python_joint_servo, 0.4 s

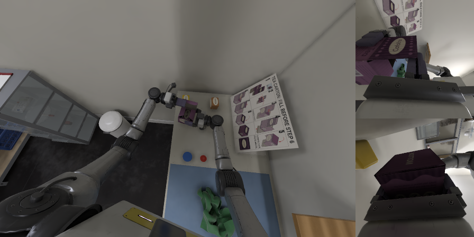R joints 28 -3 -20 53 92 -73 83, 540 61 90, -2 99 -12, -100 -2 0, 85. L joints 25 10 -7 72 102 -85 -8, 555 106 197, 2 -100 1, -25 0 97, 2. Torso joints 433. Head 20 66. Camera 216 20 779, 38 14 -92, 34 -94 0
right.servo_j([0.490, -0.053, -0.346, 0.927, 1.608, -1.268, 1.441])
right.gripper.move(0.085)
left.servo_j([0.438, 0.170, -0.124, 1.263, 1.777, -1.483, -0.139])
left.gripper.move(0.002)
torso.move(0.433)
head.move(0.343, 1.157)

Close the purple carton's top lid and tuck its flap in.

right.servo_j([0.491, -0.053, -0.345, 0.926, 1.610, -1.270, 1.437])
right.gripper.move(0.082)
left.servo_j([0.442, 0.160, -0.111, 1.239, 1.759, -1.494, -0.424])
left.gripper.move(0.020)
